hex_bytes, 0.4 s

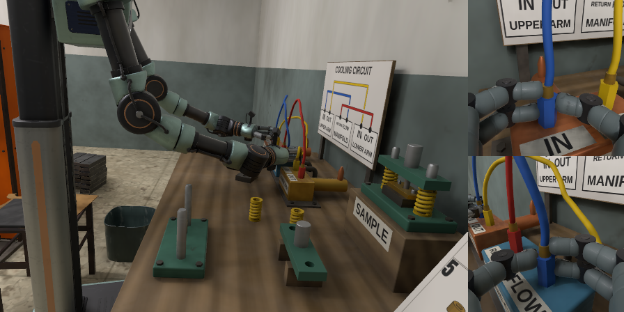R 199 253 1034, 57 6 82, 82 -2 -57, 8, tips 0 -14 129, 12 10 130, -12 13 131. L 191 256 1281, 96 5 -29, -29 7 -95, 9, tips 0 16 129, 12 -10 129, -12 -12 130. Base. Camera 339, 2 26 96, 100 -7 0

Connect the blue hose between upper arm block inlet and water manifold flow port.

8308007FD800800800FFF80080080080080080080080080083D7F8804800800800FFF800800800800800800800800800800800800
